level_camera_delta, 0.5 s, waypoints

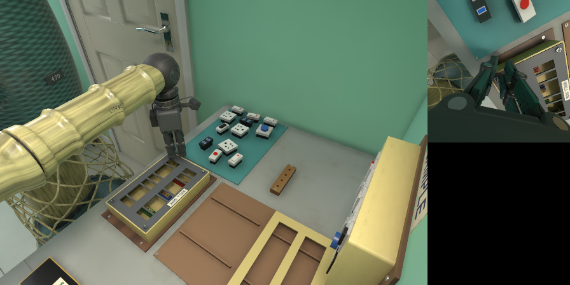R -125 480 556, 2 100 0, 15 0 -99, 16. Camera 1321, -2 64 77, 100 4 0

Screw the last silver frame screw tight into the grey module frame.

R490500512500382500500
